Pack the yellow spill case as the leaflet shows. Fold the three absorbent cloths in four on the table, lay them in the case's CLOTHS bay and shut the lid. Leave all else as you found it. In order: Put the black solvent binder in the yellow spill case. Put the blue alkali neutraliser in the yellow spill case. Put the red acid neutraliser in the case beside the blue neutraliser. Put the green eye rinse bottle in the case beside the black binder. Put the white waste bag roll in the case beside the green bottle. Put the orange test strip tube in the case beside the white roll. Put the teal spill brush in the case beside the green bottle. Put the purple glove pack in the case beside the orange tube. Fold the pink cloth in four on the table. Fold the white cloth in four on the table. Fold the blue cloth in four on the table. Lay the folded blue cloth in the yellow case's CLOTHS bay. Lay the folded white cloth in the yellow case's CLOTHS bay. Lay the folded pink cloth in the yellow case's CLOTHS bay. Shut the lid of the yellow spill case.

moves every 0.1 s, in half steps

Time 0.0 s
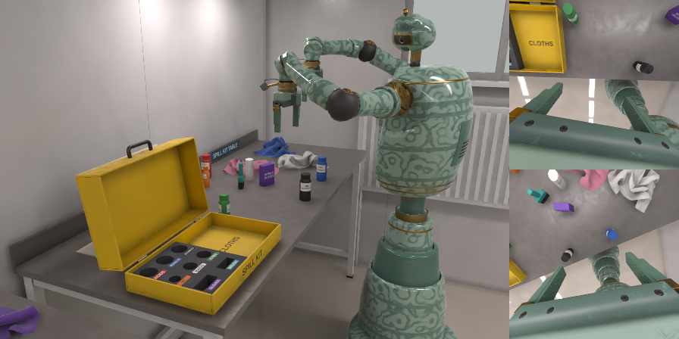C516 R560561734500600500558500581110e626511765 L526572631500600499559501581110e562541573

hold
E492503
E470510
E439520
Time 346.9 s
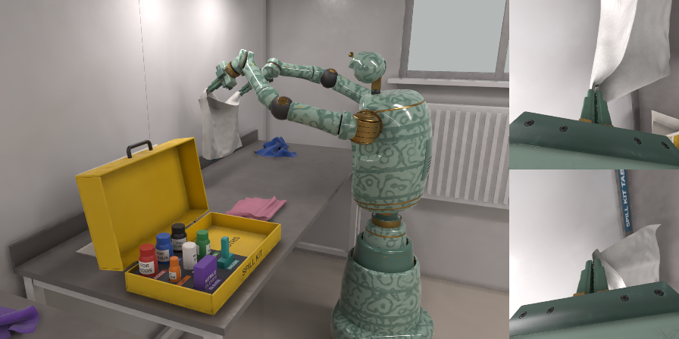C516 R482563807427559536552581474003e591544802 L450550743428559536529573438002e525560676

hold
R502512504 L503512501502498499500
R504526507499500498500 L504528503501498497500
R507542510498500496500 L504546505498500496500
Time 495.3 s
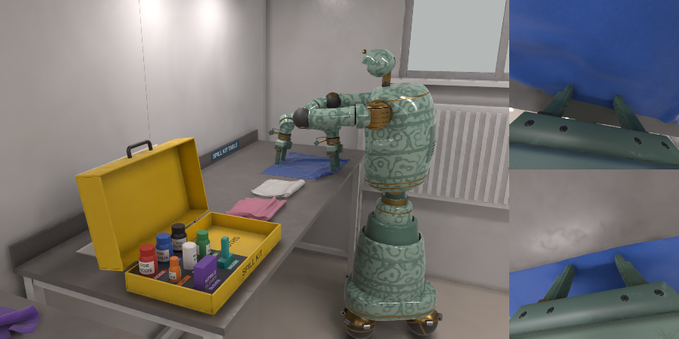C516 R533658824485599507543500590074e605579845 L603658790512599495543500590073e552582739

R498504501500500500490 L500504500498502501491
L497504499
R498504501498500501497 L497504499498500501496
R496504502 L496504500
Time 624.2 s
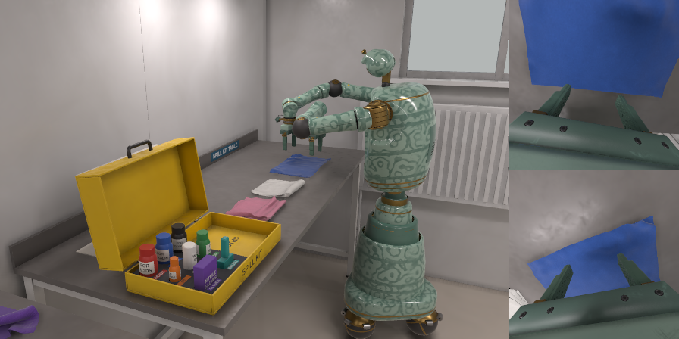C516 R545638822501600500554500584082e608563853 L578638797499600500554500584082e551591729

R481506474499478503503 L509506518500480500503
R486504480501484502500 L507504514500484500500
R490502485500490500500 L504502509500488500500
R494502492500494500500
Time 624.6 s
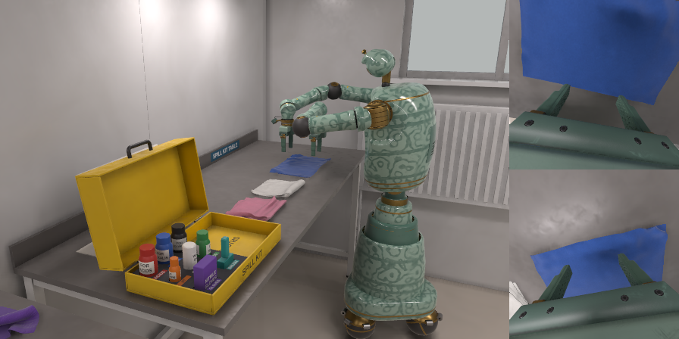C516 R542639818501600500545500590085e606565847 L579639799500600500544501590085e552590733

R499500498
hold
hold
R502508499 L502508499e504516498
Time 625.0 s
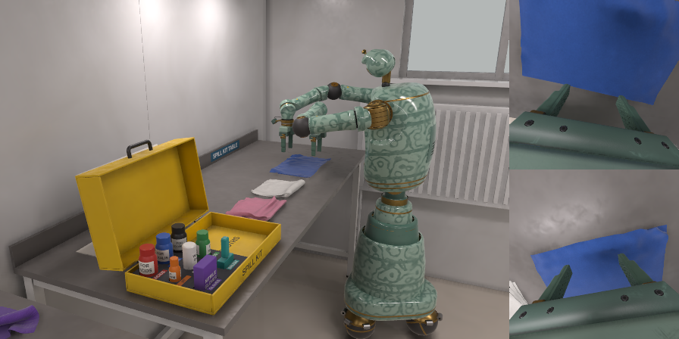C516 R542639818500600500544500590085e606565847 L579639800500600500544500590085e552590733

R504520498 L502518499
R504530500 L504530500
R506536499 L504536500
R506542499501500502500 L504542498
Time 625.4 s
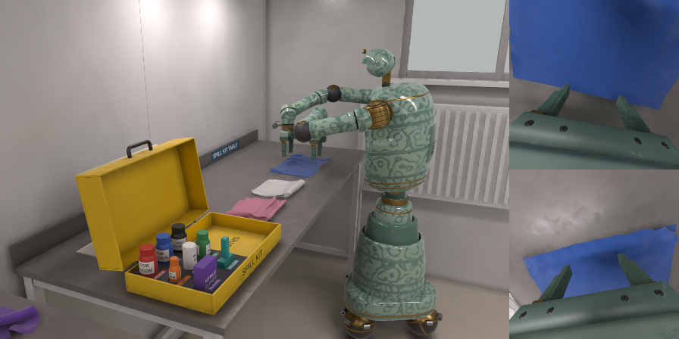C516 R543647818501600500544500590085e605569847 L580646800500600500545500589085e553596732

R506542499 L504542498
R505540497 L504538498
R505532497 L504532498
R506524499 L504524498503500501500
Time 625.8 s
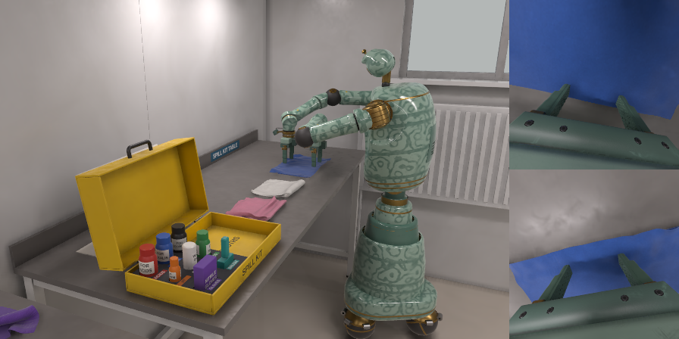C516 R544655817500600500544500590085e605574847 L580654799500600500544500590085e555602732

R503516501 L504516498e506522495
R502508499 L502508499
hold
hold
hold
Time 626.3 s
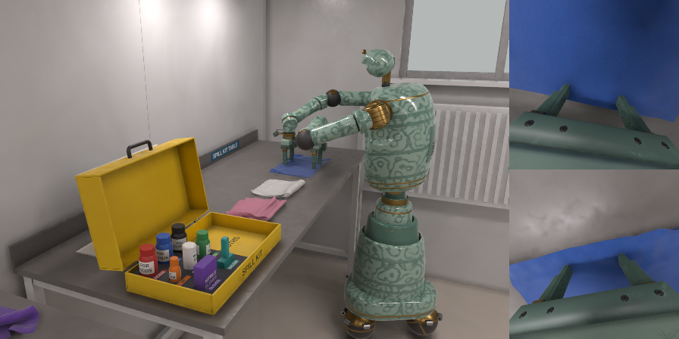C516 R544656817500600500544500590085e605575847 L580656799500600501545499590085e556605731

hold
R500502500 L500502500
R500504500 L500504500
R502506499 L502504499
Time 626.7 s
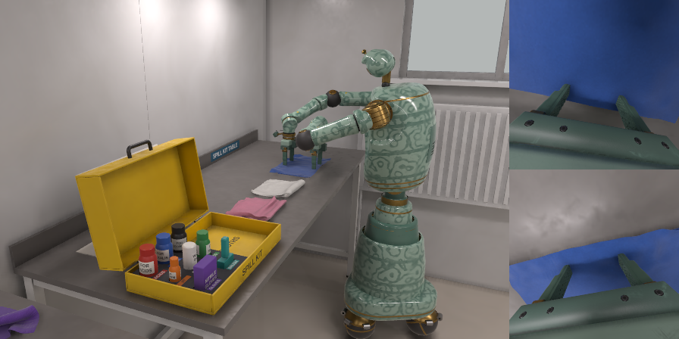C516 R544657817500600500544500590085e605576847 L580657799500600501545499590085e556605731

R502506499 L502504499
R500506500 L502506499
R500504500 L500506500
R500506500 L500506500
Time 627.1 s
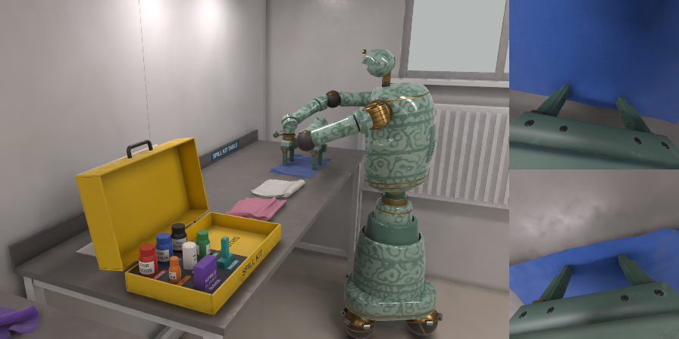C516 R544658817500600500544500590085e605576847 L580658799500600501545499590085e556606731

L500506500
hold
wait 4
R500506500500502500495 L499506498500500500495
R499506498500502500490 L499506498500500500490
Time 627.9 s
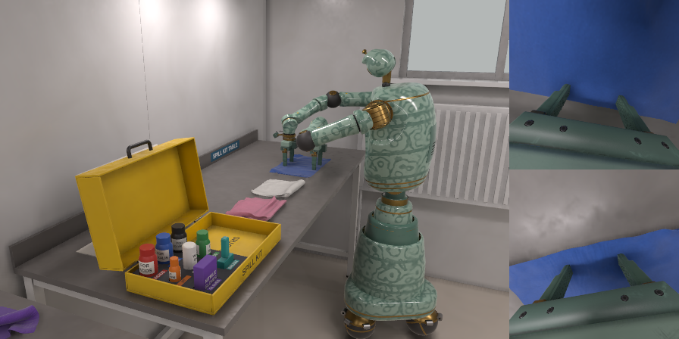C516 R544658817500600501545499590081e605576846 L580658799500600501545499590080e556606730

hold
R500506496498500501495 L498506496499500498495
hold
R500506496499498498495 L498506496498500501495
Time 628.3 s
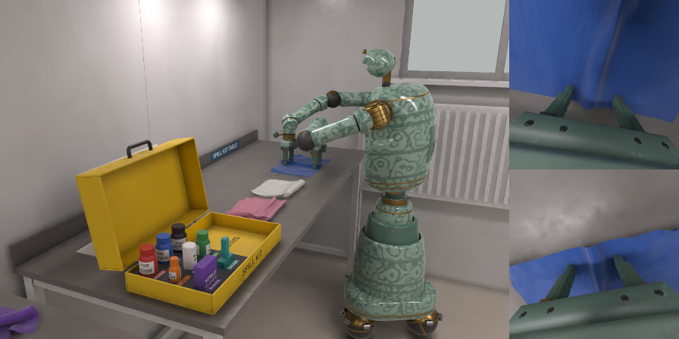C516 R544658817499600501545500589071e605576846 L580658799500600501545499590070e556606730

L497506495
R498506496500500500495 L497506495500500500495
R498506496
R500506496500500500495 L499506494500500500495
